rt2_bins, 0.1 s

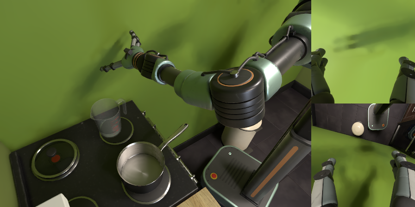R 314 -325 1455, 0 0 -100, 0 100 0, 126, tips 0 -75 146, 12 74 147, -12 74 147. L 605 444 1266, 95 -18 -27, 5 91 -41, 126, tips 0 90 136, 12 -89 137, -12 -89 137. Camera 24 893 1763, 44 -51 -74, -76 -65 0

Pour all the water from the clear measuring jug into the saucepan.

0 128 128 128 128 128 128 0 128 128 128 128 128 128 128 128 128 128 140 126 108 128 146 0 128 128 128 128 128 128 128 128 128
